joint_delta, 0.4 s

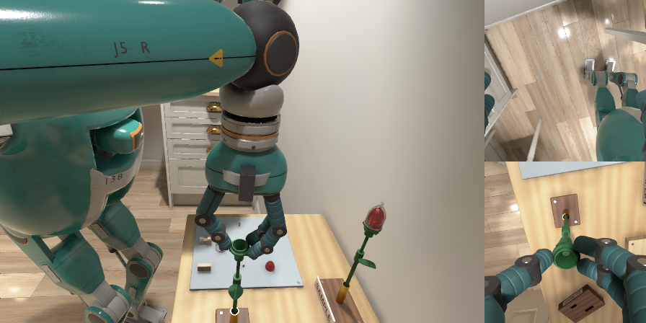R joints 125 73 -87 95 110 -92 33, 518 -235 219, 0 0 -100, 97 26 0, 19, tips 0 -19 146, 12 16 147, -12 18 147. L joints 150 2 83 100 -128 -114 7, 363 354 407, 0 0 -100, 0 -100 0, 126, tips 0 75 145, 12 -74 147, -12 -74 147. Torso joints 417. Base. Camera 570 -473 477, -20 85 -49, 96 27 7

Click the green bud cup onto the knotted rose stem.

R500498505495500494472484t500505499i500497499m500496499 B500500500
